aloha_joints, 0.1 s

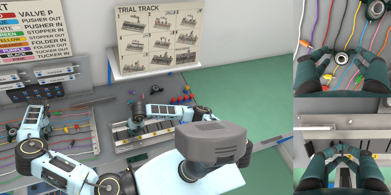R joints 52 11 -77 95 -127 97 -13, 384 31 64, 0 0 -100, 0 -100 0, 0, tips 19 -5 130, 19 8 130, -19 7 131, -19 -6 130. L joints 87 55 -117 62 -88 68 31, 506 496 55, -8 19 -98, 93 37 0, 64, tips 19 40 131, 19 -40 131, -19 -40 131, -19 40 131. Torso joints 792. Base. Camera -3 254 1107, 46 -29 -84, -30 -94 15
[1.513, 0.962, -2.049, 1.091, -1.543, 1.191, 0.548, 0.57, 0.019, 0.040, 0.131, 0.019, -0.040, 0.131, -0.019, -0.040, 0.131, -0.019, 0.040, 0.131, 0.913, 0.192, -1.342, 1.651, -2.210, 1.686, -0.229, 0.00, 0.019, -0.005, 0.130, 0.019, 0.008, 0.130, -0.019, 0.007, 0.131, -0.019, -0.006, 0.130, 0.792, 0.000, 0.000, 0.000]

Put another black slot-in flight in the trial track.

[1.512, 0.962, -2.049, 1.090, -1.543, 1.191, 0.547, 0.57, 0.019, 0.040, 0.131, 0.019, -0.040, 0.131, -0.019, -0.040, 0.131, -0.019, 0.040, 0.131, 0.923, 0.154, -1.361, 1.609, -2.216, 1.691, -0.244, 0.00, 0.019, 0.020, 0.114, 0.019, -0.029, 0.101, -0.019, -0.031, 0.100, -0.019, 0.029, 0.102, 0.792, 0.000, 0.000, 0.000]
